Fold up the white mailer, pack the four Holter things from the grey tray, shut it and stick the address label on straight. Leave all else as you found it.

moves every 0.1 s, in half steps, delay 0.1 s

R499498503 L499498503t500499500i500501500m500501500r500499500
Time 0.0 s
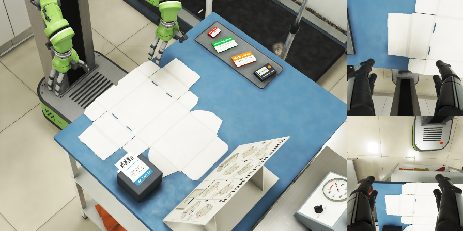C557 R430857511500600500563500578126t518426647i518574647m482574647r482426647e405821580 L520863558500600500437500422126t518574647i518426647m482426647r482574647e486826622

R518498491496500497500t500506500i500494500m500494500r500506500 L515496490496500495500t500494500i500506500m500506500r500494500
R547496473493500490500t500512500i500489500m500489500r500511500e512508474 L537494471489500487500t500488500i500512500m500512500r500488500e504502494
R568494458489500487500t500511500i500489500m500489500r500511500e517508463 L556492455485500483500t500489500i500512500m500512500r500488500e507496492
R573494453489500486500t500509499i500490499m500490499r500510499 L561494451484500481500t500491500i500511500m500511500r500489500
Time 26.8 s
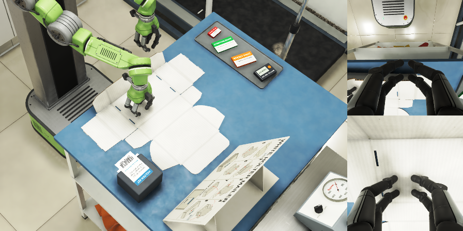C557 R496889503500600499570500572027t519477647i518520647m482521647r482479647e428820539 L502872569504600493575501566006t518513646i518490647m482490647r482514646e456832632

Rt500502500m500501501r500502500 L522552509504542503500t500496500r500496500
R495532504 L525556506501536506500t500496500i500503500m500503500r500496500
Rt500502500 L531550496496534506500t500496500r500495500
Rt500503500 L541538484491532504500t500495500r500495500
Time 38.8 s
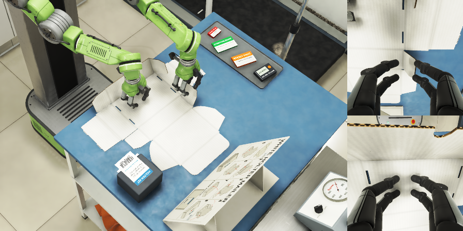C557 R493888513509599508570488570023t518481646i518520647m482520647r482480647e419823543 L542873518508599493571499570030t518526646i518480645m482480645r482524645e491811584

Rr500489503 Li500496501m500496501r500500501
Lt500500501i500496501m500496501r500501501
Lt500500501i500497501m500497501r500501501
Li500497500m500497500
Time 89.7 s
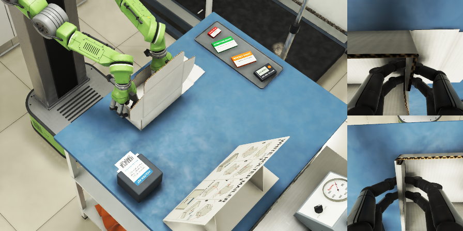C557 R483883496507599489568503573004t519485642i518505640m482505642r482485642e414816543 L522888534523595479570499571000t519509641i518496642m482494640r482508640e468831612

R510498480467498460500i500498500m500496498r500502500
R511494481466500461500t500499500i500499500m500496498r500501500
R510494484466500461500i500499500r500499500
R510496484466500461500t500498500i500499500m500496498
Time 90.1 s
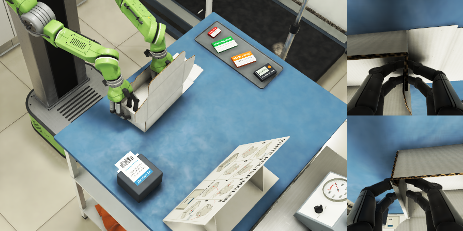C557 R486883492532590469568500573007t519483644i518506642m482509644r482486643e401823552 L522888533522595479570499572000t519508641i518495642m482494640r482508640e468831612

R509498482464500462500t500498501i500499500m500496498
R509498482465500464500i500499500m500496499r500499501
R507498488477500476500 L496530511
R503498492489500487500m500495498r500499500
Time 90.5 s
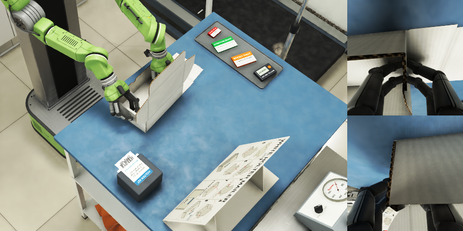C557 R488882489553569451568500574012t519481644i518509643m482511644r482485643e390828559 L522888533522595479570500572000t519508641i518494642m482494640r482508640e468831612

Rr500499500
Ri500498499m500495498
Rt500499500
hold
Rm500495498
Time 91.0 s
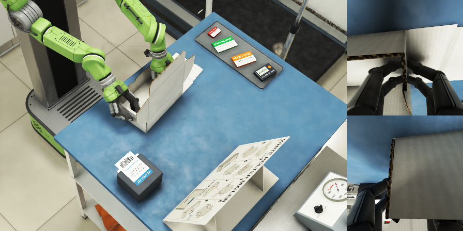C557 R489882489557564448567500574013t519480645i518509643m482511645r482484644e388828560 L522888533522595479570500572000t519508641i518494642m482494640r482508640e468831612

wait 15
R509502487500494500500
R516506479500488500500
R518510478500488500500
R513512480500490500500
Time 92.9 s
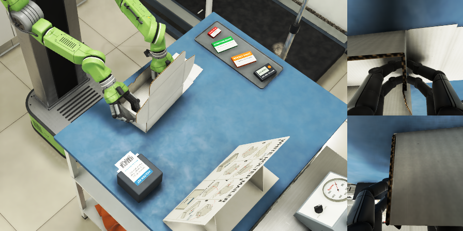C557 R490882487559564451564500577014t519480645i518510643m482511644r482484644e390829559 L522888533522595479570500572000t519508641i518494642m482494640r482508640e468831612

R506518486
R502524490
R499532494 Li500501502
R499538494500500500500 Li500504502
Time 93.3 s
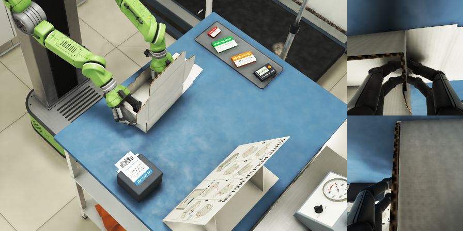C557 R492883486561564454561500580015t519480645i518511643m482511644r482484644e392829557 L522888533523595479570500572000t519507641i518494642m482494641r482508640e468831612

R499538494 L495530509504502500500i500507501
Rt500504500i500493499m500492499r500503500
Rm500492499 Li500507501
Rm500493498
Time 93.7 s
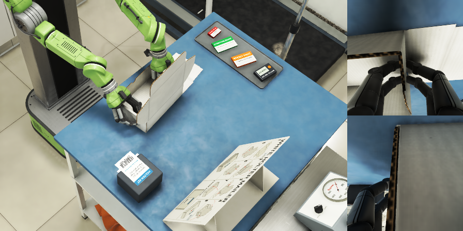C557 R493884486560566455560500580013t519480645i518510644m482510644r482484644e393829556 L522888534523595479570499572000t519507640i518493643m482494640r482508640e468831612

Ri500493498m500493497
Ri500494498
hold
hold
R503504496500500500500 L503504496500500500500
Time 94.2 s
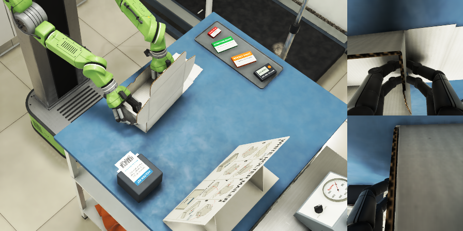C557 R493885486560566456560499580009t519484645i518509644m482509644r482486644e393829556 L522888534523595479570499572000t519507640i518493643m482494641r482508640e468831612

hold
Rr500502499
Rm500496499 Li500502502
Li500504501
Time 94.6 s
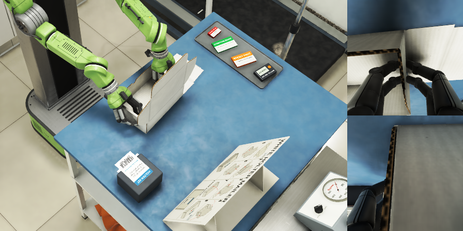C557 R493885486559568457560499580007t519483645i518507644m482506644r482484644e393829556 L523888533522595479570500572000t519506640i518493644m482494641r482508640e468831612

R497506499 L495510504i500507501
R496518495495502494500 L491524509502502499500
R492530493491502491500i500497499 L486538516504502498500
R488532494i500496498m500496498 L485542519
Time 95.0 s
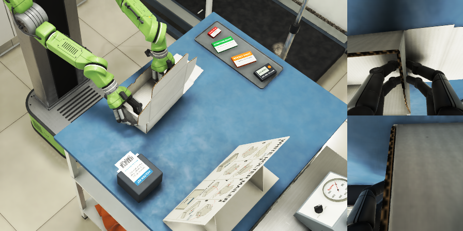C557 R493884486560566455560499580007t519483645i518507644m482507644r482484644e393829556 L523888533522595478570500571000t519506640i518493645m482494641r482508640e468831612

hold
hold
hold
hold
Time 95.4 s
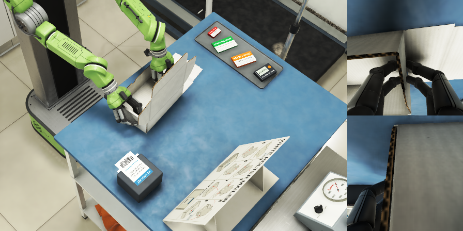C557 R493885485560566455560500580009t519483645i518508644m482509644r482486644e394829556 L522888533523595477570500572000t519506640i518493645m482494641r482508640e468831613

hold
hold
hold
hold
hold
hold
L489542514506502499500
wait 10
R493514499
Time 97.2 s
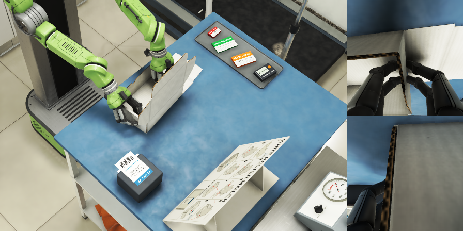C557 R493885485560566455560500580009t519483645i518508644m482509645r482486644e394829556 L522888533523595478570500572000t519506640i518493644m482494641r482508640e468831613

R491500500t500498500i500499499m500498499r500499500
R493498499t500493501i500509501m500509501r500492502
R494494501t500490502i500518502m500518502r500488503 Li500500502
R495474503501500502500t500491502i500518503m500518502r500488503
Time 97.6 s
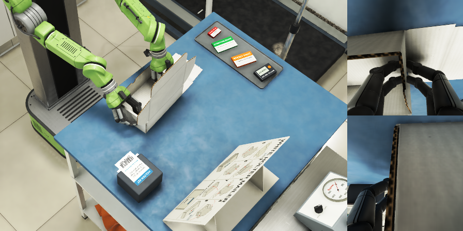C557 R492884485560565454560500580017t519479645i518513645m482513645r482482645e392829557 L522888533523595478570500571000t519507641i518494644m482494641r482508640e468832613

R494452505511500514500i500513501r500492501 Li500501502
R497438508525500528500 Li500505501
R494442516534498539500i500502500m500502500 Li500507501
R496450524541496543500
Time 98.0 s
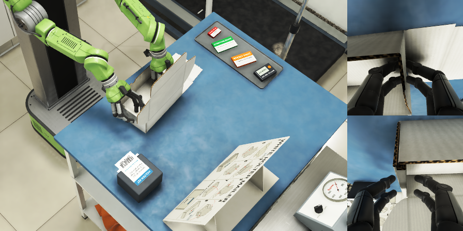C557 R491875487551577462560499580040t519472647i518528646m482528647r482472647e394826556 L522888533523595478570499571000t519506640i518493643m482494641r482508640e468832613

R498458532545496543500
R499468534544496541500
R500470531540494536500
R500480522528496526500
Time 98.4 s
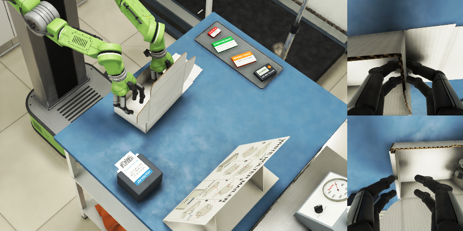C557 R489868494527596488559493580041t519472647i518528647m482528647r482472646e408816547 L522888533523595478570499571000t519506640i518493643m482494641r482508640e468832613

R499486512516498514500
hold
hold
hold
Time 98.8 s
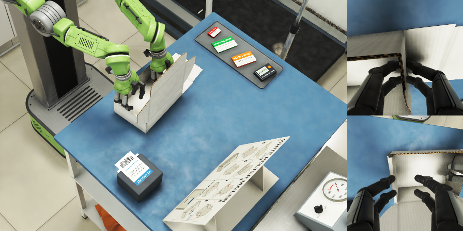C557 R489866497519598498559490580040t519472647i518528647m482528647r482472646e414811542 L522888533523595478570499571000t519506640i518493643m482494641r482508640e468832613

hold
hold
R502500504
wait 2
R499502503
